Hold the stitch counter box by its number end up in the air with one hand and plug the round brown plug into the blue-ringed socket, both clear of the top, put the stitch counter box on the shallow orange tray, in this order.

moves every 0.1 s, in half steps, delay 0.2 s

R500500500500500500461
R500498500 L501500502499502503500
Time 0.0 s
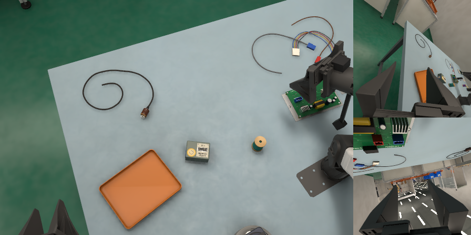C566 R584694364438545564427496432075 L435695282505538592584449516075

R498496501498500501500 L505500504499506506500
L511498510498514511500
R498492504497502502500 L515498516496524519500
R495490503494502502500 L520496523495530525500
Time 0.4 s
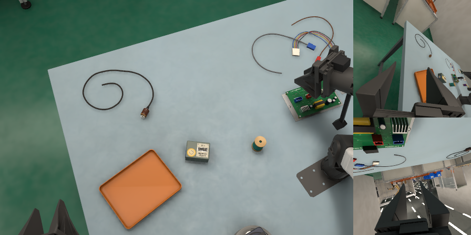C566 R584694364438546564427495432036 L435695282506538592585450515075

R491488504492502503500 L522498526494534528500
R491488504491502504500 L525498527493536530500
R491488504488502503500 L523498525493538530500
R489486505486504504500 L525498527493538530500
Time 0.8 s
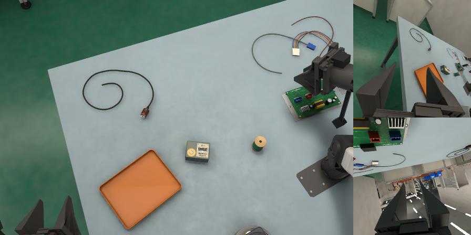C566 R583692364438547563426493433036 L439694286516542589593463500075

R486484504484504505500 L525498527495538529500
R484484505484504505500 L526498526495538529500
R484484505483504506500 L527500523497538528500
R483484506483504506500 L527502520499540527500
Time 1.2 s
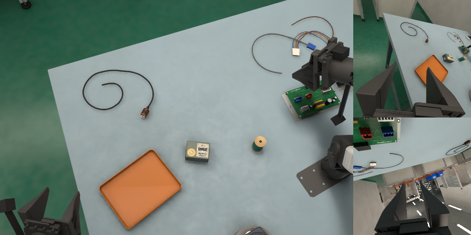C566 R581690365438550560425485435036 L443694291527548583596480480075

R483484506482504505500 L528504518500540529500
R481484507483504504500 L528504518501540528500
R480484510483504504500 L528502518501540528500
R480484510483504504500 L529502519501540528500
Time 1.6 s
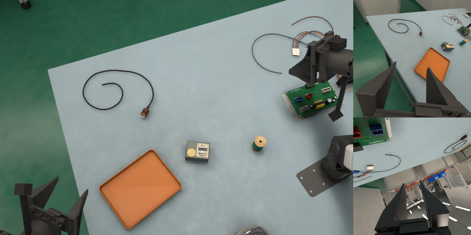C566 R578688366437553557424476439036 L448694294537554576591495459075

R479484509483504504500 L528502518501540528500
R479484509483504504500 L528502518501540528500
R478486510483506504500 L529504515503540527500
R478486510483506504500 L528506513505540526500
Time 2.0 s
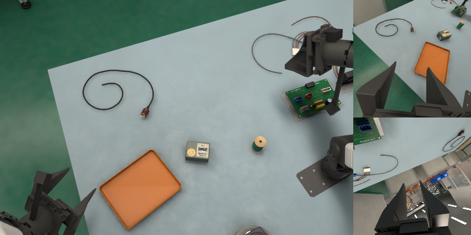C566 R575685368437557553424469443036 L453694297544560567578510439075

R477486512483506504500 L528506510506542524500
R477486512483506504500 L526506511506542524500
R475488514482506502500 L526506511506542524500
R473490513482506502500 L525506510506542524500
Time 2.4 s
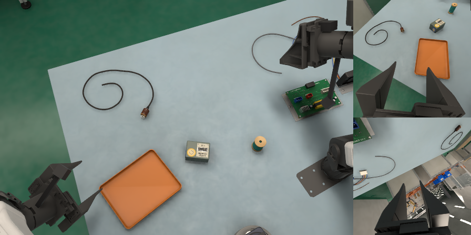C566 R571683370438560550423462449036 L458695299550565557559523423075

R473490513482506502500 L525506510505542523500
R473490513484506501500 L525506510505542523500
R470490512484506501500 L528508510507542522500
R467492512484506501500 L527508509507542522500
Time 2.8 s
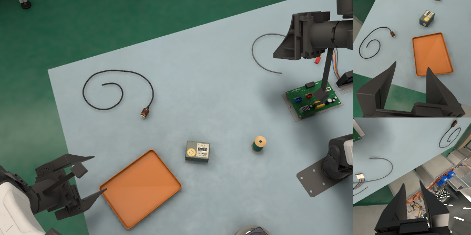C566 R567681372438564546422456456036 L462696301554570547535533412075

R467494512484506501500 L524508508509544521500
R467494512483508499500 L522508508509544521500
R467494512483508499500 L522508508510544520500
R464494511483508499500 L522510508510544520500
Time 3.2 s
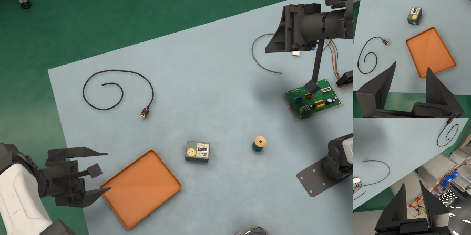C566 R561680375439568542421452463036 L467697302555575537508540409075

R463496512483508499500 L522510508509544518500
R461498513483508499500 L520510509509544518500
R460500512484508498500 L520508509509544518500
R459502510484508498500 L520508509512544518500
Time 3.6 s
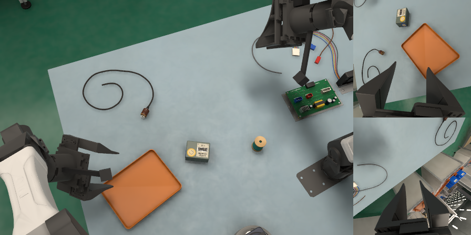C566 R555679377441572538419449472036 L470699303555579528480545413075

R456502509484508498500 L522510508511544517500
R454502510484508498500 L522510508511544517500
R453504509484508498500 L520510509510544515500
R453506509486510497500 L518508510510546515500
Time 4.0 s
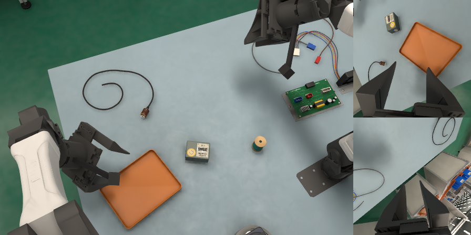C566 R548679379443575534418447480036 L474700305553583519454547424075

R452508507485510495500 L518508510511546514500
R452510507485510495500 L518508510511546514500
R452510503485510495500 L518508510511546514500
R452512503486510497500 L518508510511546514500
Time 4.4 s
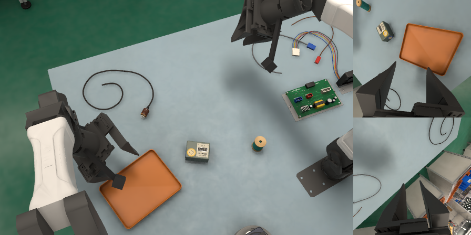C566 R540680380446579530416447489036 L477701306550586512433547443075

R451512501488510496500 L519508511511546514500
R452514503488508496500 L519508511510544512500
R452516500487508494500 L519506511510546512500
R452518500487510494500 L522506512510546512500
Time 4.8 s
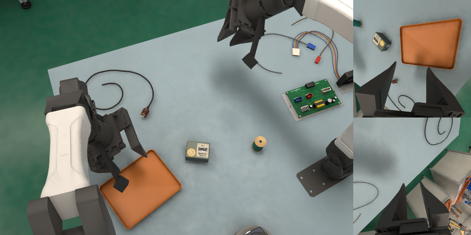C566 R532682381449582527415448498036 L480703308545589505417544466075

R452520500490510495500 L523506514510546512500
R454520499490510495500 L523506514509546511500
R455520496490510495500 L523508514509546511500
R453520494491510494500 L523508514509546511500
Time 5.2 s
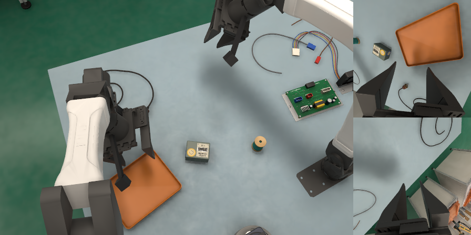C566 R524685381452585524414450506036 L484704310539592500408539492075

R452522493491508494500 L526506514509546511500
R454524492491508494500 L526506514511546510500
R454524492491508494500 L527504516511548510500
R454524492491510494500 L529504515509548511500
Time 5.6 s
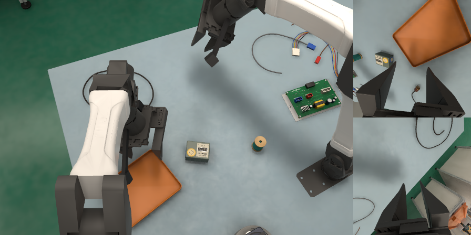C566 R516688380456587522413453513036 L488705312533594495408533519075

R454524492494510494500 L531504518509548511500
R456524490494510494500 L532504517508548509500
R500500500500500500500 L500500500500500500500
hold
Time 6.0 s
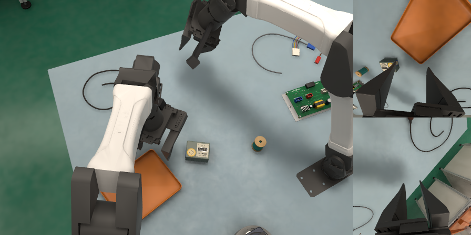C566 R509692379460589521412456520036 L493705315526596493415526546075

hold
hold
hold
L500498496
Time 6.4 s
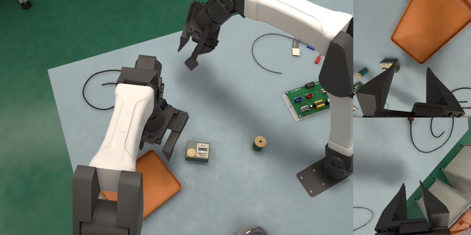C566 R509692379460589520412456519036 L493705315527596493414527543075

L501498487502504499500
L501500473503510501500
L503500457505520504500
L507502445506528506500
L514502444509536506500
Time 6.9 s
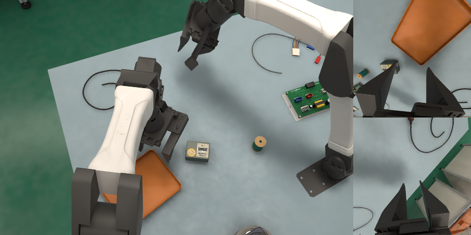C566 R509692379460589520412456519036 L493705313527596493415527545075

L518502450509542506500
L523502466510544508500
L527502483510544508500
L532502501510544508500
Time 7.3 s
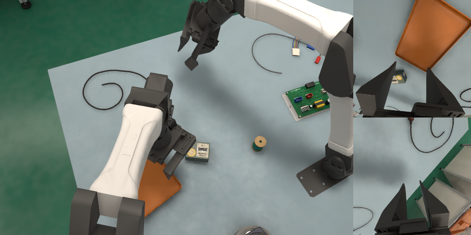C566 R509692379460589520412456519036 L495706304522597492424522562075

L534500516510544508500
L538498530510546508500
L542498542509546506500
L547498551507546507500
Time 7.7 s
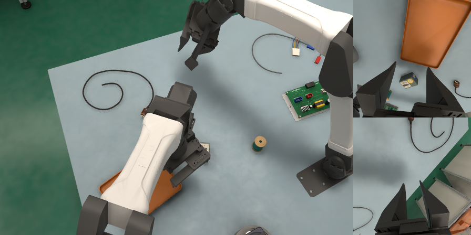C566 R509692379460589520412456519036 L500706302516598492442515580075

L549500554507544507500
L552500555508544509500
L552500555507544507500
L555500552507546507500
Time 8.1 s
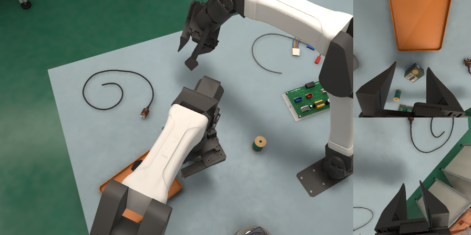C566 R509692379460589520412456519036 L507706310510599494465509593075

L556500547507546507500
L555498538505544508500
L551498531505540508500
L540498522504532507500
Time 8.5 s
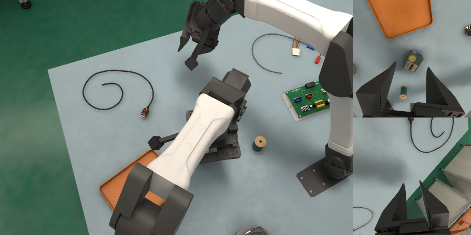C566 R509692379460589520412456519036 L516705319505600497490503599075

L529500515503524505500
hold
L508502505
hold
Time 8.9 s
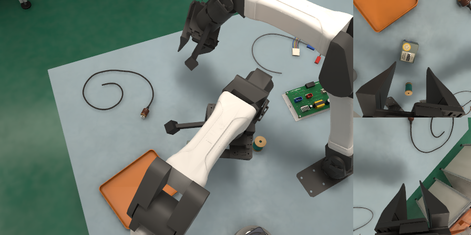C566 R509692379460589520412456519036 L524705323501600499510500599075

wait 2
L500512493499502498500
L499522487496502498491
L496538479495504496500
L495544477494504494500
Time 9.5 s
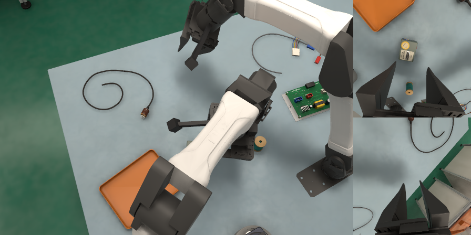C566 R509692379460589520412456519036 L524705324501600500511500599075

L497544481
L498540489
L498538497501500497500
L499532498
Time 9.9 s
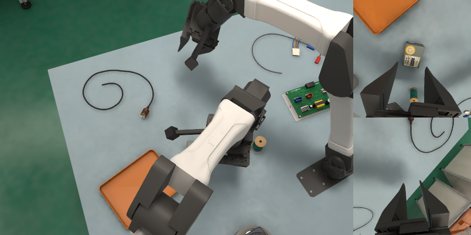C566 R509692379460589520412456519036 L524713320503600496513503599066

L499526498
L497520499
hold
hold
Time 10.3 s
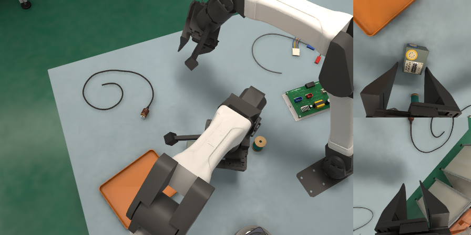C566 R509692379460589520412456519036 L523719319504600497513503599066

L500506500
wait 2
L499504498499500498460
L499506498499500498460
L499504498497502499460
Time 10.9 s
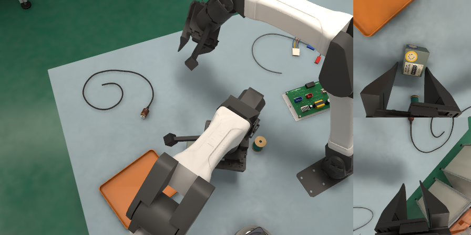C566 R509692379460589520412456519036 L523720320504600497513502599066

L499502498498502501460
L499500498500500500490
L495488496500500500490
L489474486498500501490
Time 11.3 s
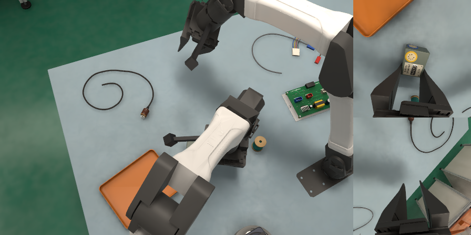C566 R509692379460589520412456519036 L523720319504600497513503599045

L470452469500496500500
L450436456502492499500
L424440449502482499500
L404456450502474499500
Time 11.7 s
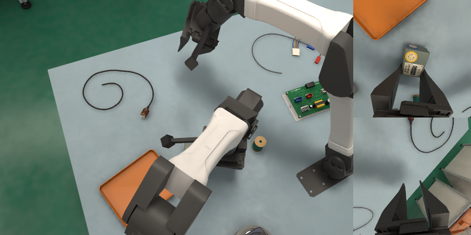C566 R509692379460589520412456519036 L520716316504600496512504599045

L386478460499466498500
L378490469499460498500
L377494498500456500500
L379494526501454502500
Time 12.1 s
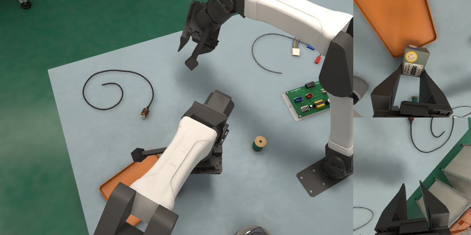C566 R509692379460589520412456519036 L504710309505600497497503600045

L381496548502456499500
L385500565502458499500
L392508577500464500500
L399514580501468502500
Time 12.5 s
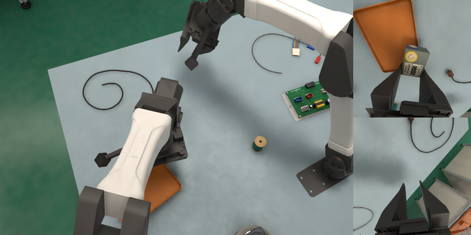C566 R509692379460589520412456519036 L484710314506600498471504596045

L414516570500474500500
L435512554500478500500
L458506534498468501500
L478500517498452501500
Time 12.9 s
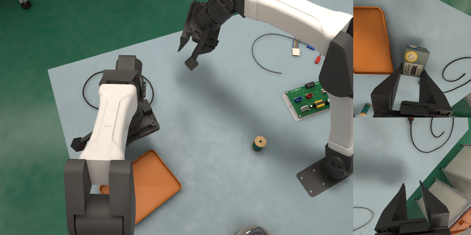C566 R509692379460589520412456519036 L468713327506600499454503589045

L491498504496424500500
L496496500494400502500
L497496499492386503500
L497496499493380500500
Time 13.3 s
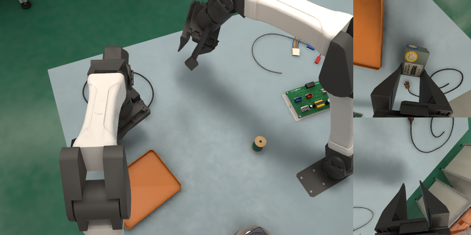C566 R509692379460589520412456519036 L465713330506600500429505570045

L497498499493376500500
L496498500494376502500
L497498502492376503500
L498496501491378501500
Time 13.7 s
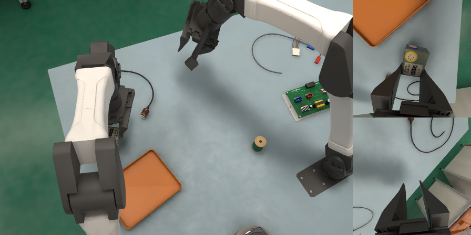C566 R509692379460589520412456519036 L464714330506600500400506506045

L498496501493376500500
L497498499493376500500
L500496496491378501500
L499492498493378500500
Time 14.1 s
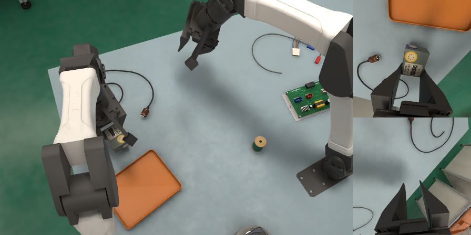C566 R509692379460589520412456519036 L464714330506600500422505438045

L500490500494376502500
L498490501496380500500
L500492500496398500500
L500496500497420499500
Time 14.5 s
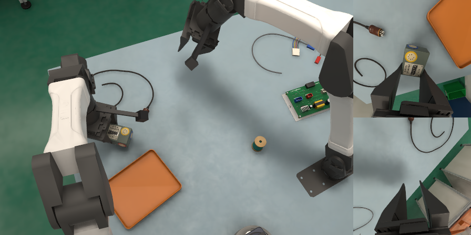C566 R509692379460589520412456519036 L464714330506600499482500402045

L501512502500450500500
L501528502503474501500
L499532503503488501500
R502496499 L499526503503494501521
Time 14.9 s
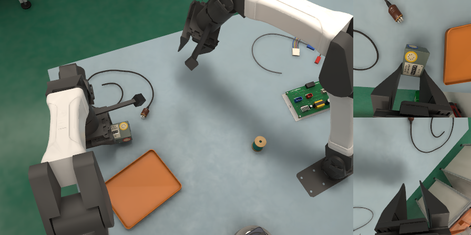C566 R509692379460589520412456519036 L464716329506600499526497403045

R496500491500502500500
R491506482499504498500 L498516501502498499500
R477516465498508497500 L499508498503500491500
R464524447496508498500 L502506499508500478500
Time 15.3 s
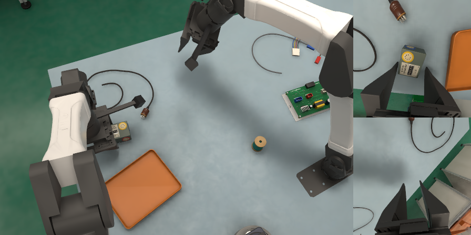C566 R509693378460590520412457520036 L464720330506600500529498404066

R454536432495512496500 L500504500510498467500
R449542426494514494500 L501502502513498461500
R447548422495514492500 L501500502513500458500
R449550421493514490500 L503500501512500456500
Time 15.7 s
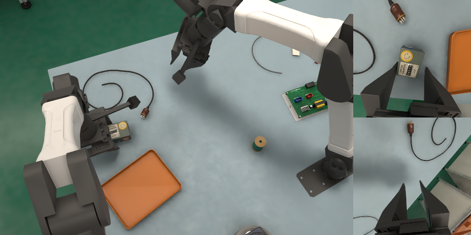C566 R503697369463591520412459526036 L464720330518598504529499404066

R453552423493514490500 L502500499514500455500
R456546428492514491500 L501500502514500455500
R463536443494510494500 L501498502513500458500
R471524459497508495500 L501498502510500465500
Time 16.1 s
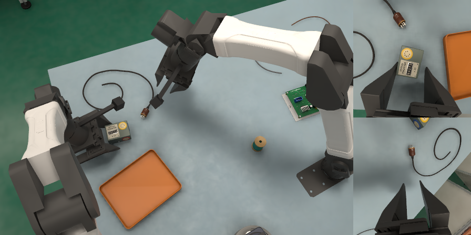C566 R494705357469593519413464535036 L465720330542590511529499404066

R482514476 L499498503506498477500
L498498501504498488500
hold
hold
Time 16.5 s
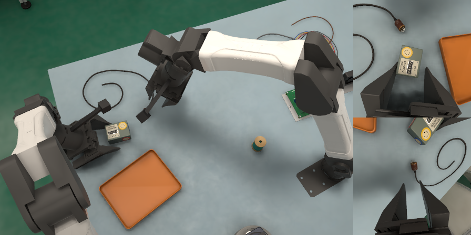C566 R490709350472594518414467539036 L465719330558580516529498404066

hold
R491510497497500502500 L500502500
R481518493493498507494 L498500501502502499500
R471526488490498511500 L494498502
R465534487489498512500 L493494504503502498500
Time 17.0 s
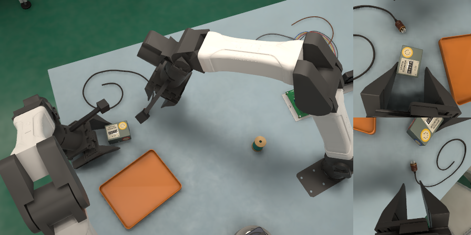C566 R489709350472594518414467539036 L465719330558579517529499404066

R471540492489498509500 L492492505
R475544490490498507500 L493492507503500498500
R483540492 L493494507503500498500
R489536498 L493494504503502498500
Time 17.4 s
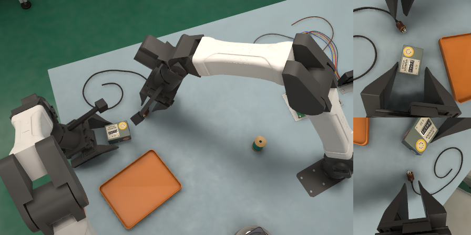C566 R484714348465593512416463540030 L464718331559579517528500404066

R495528503 L495496503
R497522502 L495496503
L497498502502500499500
hold
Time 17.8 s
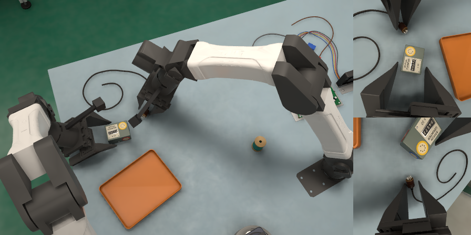C566 R482719348464593510416463540030 L463717332559578518527501404066

hold
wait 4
R499512498500500500470 L498500501501500497460
L498500501501500497460
L498500501502500499460
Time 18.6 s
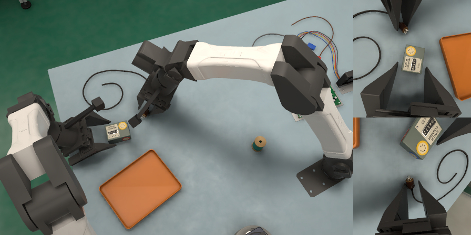C566 R481719348464593510416463540030 L463717332560578518527502404064

L500500500500500500490
R503504501500502500500 L500494504503498501490
R507492503503504505500 L501484509507498503490
R510472505510506515500 L502466518513494506500
R514446507516510525500 L507444529523492509500
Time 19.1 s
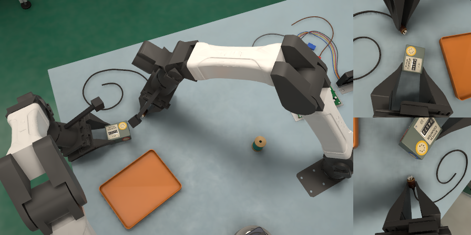C566 R481719349463592511417462540017 L463717332560578518527502404045

R515426512523514535500 L513428539529488512500
R515422519526516540500 L517426544532488513500
R514430517527516542500 L518434543534488512500
R515442516526516540500 L518444543534488512500
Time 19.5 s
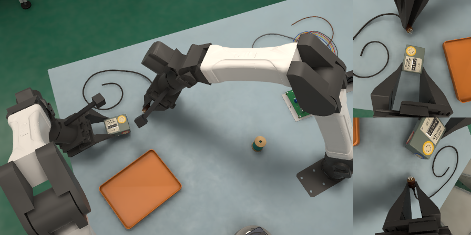C566 R484713350454587520424450541017 L463711336554579528531512406045

R517450515523516540500 L520450542534488512500
R515454516523516540500 L520454542534488512500
R515456519526516540500 L520458542535490513500
R513460520526516540500 L518462543535490513500
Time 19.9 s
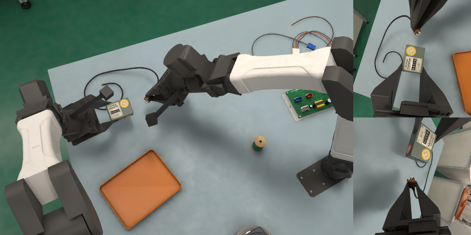C566 R486703353439570537442428538017 L466703342545577545536531412045

R513464520527516542500 L518466543536490515500
R511468521525516543500 L521468544538488514500
R513470520525516543500 L523470542538488514500
R511470521526516540500 L524470541538490514500
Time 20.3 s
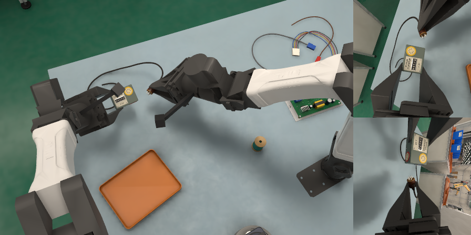C566 R489697356430548552462412530017 L469699349535571561538549421045

R510476520522514534500 L519470537532492513500
R510486515516510525500 L517472530527494509500
R505492508510506515500 L511474521520496506500
L507476515
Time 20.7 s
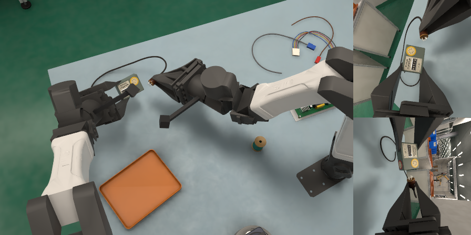C566 R490693360427523564486403519016 L472698355525562574538564433045

R501500502502502503500
R503504501
hold
hold
